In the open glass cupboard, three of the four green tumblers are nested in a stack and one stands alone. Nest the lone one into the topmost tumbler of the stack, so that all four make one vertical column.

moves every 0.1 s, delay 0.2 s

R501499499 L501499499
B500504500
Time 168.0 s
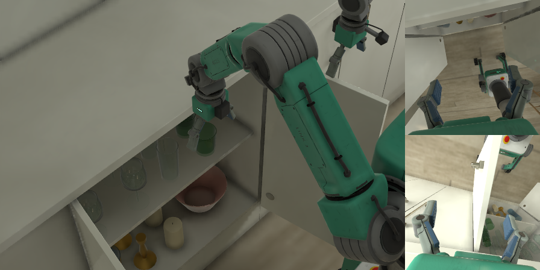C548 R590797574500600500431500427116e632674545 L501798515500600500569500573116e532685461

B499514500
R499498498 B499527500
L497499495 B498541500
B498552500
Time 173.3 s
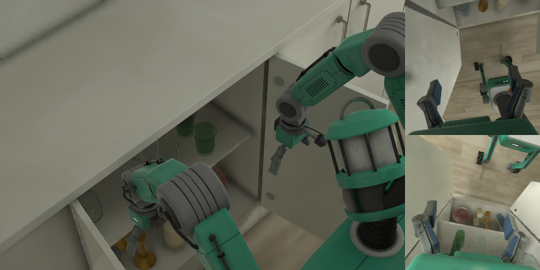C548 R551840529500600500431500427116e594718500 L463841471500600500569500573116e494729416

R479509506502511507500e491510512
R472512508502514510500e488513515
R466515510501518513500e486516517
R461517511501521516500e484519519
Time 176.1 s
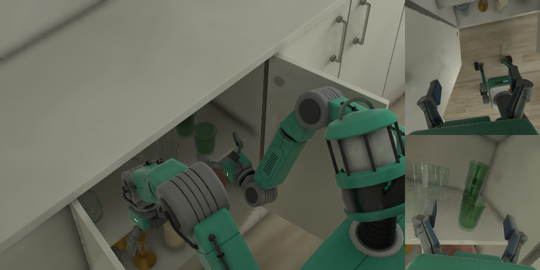C548 R503877574443496582582498557116e570802538 L463841471500600500569500573116e494729416

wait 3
R500498499
R501496498
hold
hold
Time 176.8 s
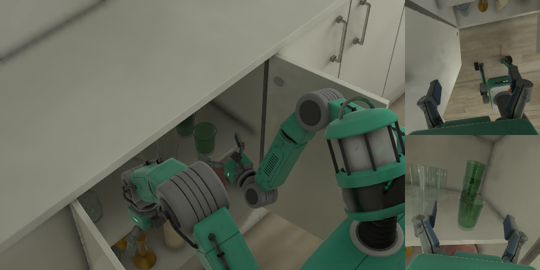C548 R504878574444495583583500556116e571804538 L463841471500600500569500573116e494729416

hold
R495503506500500499490
R490507514499500499500
R487511520498501498500
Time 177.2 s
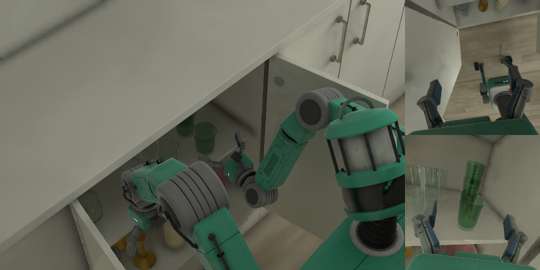C548 R504877574444495583583500556116e571803538 L463841471500600500569500573116e494729416

R486511522498501498500
R485509522498500499500
R486506520
R488504517499500499500
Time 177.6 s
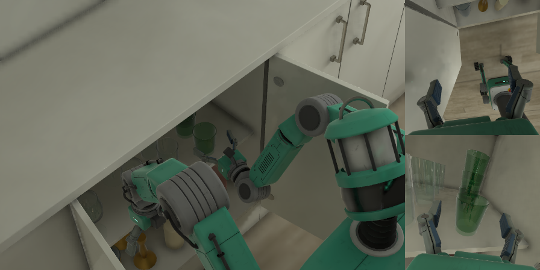C548 R498882581445498583583500555106e571809537 L463841471500600500569500573116e494729416

R491502514499500499460
R495500508499499500460
R498498503500499500469
hold
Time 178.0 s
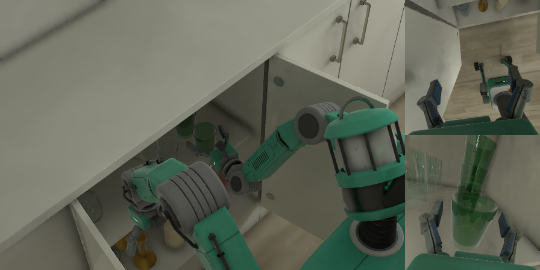C548 R493884589445499583583500555093e571814536 L463841471500600500569500573116e494729416

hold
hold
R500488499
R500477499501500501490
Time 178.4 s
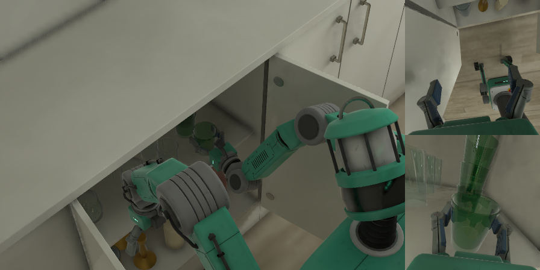C548 R493885590444500583583500556070e571815536 L463841471500600500569500573116e494729416

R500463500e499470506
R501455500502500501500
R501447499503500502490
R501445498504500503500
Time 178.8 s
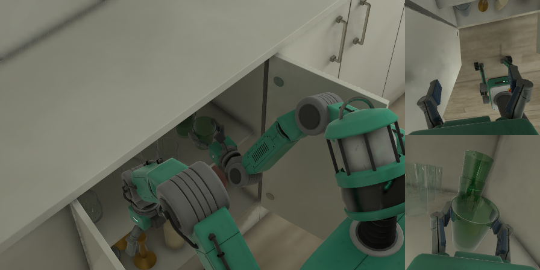C548 R493874590444498583583500556072e571807538 L463841471500600500569500573116e494729416

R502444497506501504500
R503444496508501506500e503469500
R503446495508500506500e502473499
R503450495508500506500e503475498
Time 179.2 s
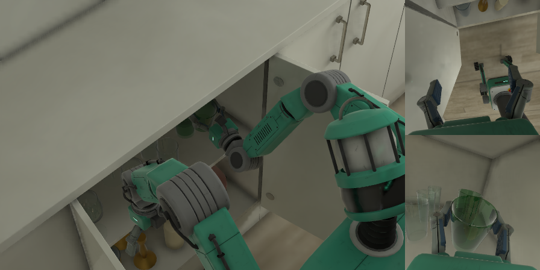C548 R493852589445491583583500556073e573790541 L463841471500600500569500573116e494729416

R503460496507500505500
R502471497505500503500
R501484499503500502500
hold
